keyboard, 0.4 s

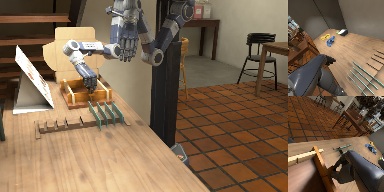R -267 480 1409, 1 100 0, 82 -1 -57, 2, tips 15 35 124, 16 58 125, 7 45 62, -10 43 56, -22 42 51. L -87 256 1232, -16 99 0, -9 -2 100, 96, tips 15 12 123, 21 -106 124, 4 -106 125, -13 -107 122, -28 -104 102. Base. Camera 1328, 1 34 94, 100 -3 0

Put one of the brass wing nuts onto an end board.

R> f1 e42 x2
